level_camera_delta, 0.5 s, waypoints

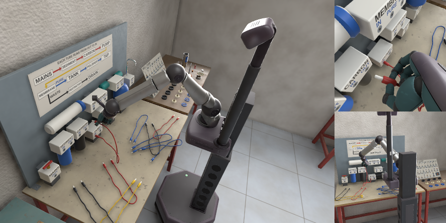R -283 882 927, -53 83 -20, 12 31 94, 0, tips 18 36 105, 18 57 107, 6 45 62, -10 44 55, -22 42 50. Base. Camera 1161, 9 62 78, 99 -14 0

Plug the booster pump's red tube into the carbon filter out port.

R469600515497526501499t505530477i507471474m500500500r500500499l500500500
